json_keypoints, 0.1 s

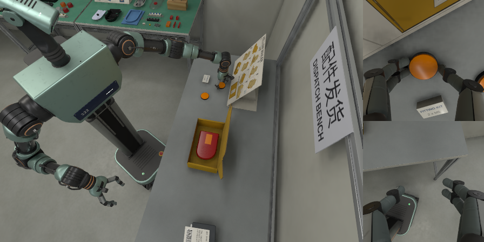R 368 -249 139, 47 17 -87, 34 -94 0, 72, tips 0 -45 145, 12 44 147, -12 44 147. L 341 699 16, 0 1 -100, -6 -100 -1, 54, tips 0 36 145, 12 -34 146, -12 -34 146. Base. Camera 748 -77 1076, -37 31 -88, 76 65 -9
{"right": {"points": [311.8, -269.7, 243.1, 352.7, -205.8, 139.3, 383.9, -292.8, 139.2], "thumb": [0.0, -45.3, 145.2], "index": [11.5, 44.5, 146.7], "middle": [-11.5, 44.1, 146.8]}, "left": {"points": [340.6, 697.9, 136.0, 338.6, 662.1, 15.8, 343.3, 735.4, 16.3], "thumb": [0.0, 36.3, 145.1], "index": [11.5, -34.4, 146.1], "middle": [-11.5, -34.2, 146.1]}, "base": [0.0, 0.0, 0.000]}

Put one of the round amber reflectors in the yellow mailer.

{"right": {"points": [312.0, -269.2, 243.2, 352.9, -205.1, 139.4, 384.2, -292.3, 139.3], "thumb": [0.0, -45.0, 145.2], "index": [11.5, 44.5, 147.0], "middle": [-11.5, 44.0, 146.9]}, "left": {"points": [340.0, 697.5, 135.5, 338.2, 668.4, 15.4, 342.0, 727.2, 15.6], "thumb": [0.0, 27.5, 144.2], "index": [11.5, -27.6, 145.2], "middle": [-11.5, -26.4, 145.2]}, "base": [0.1, 0.2, 0.000]}
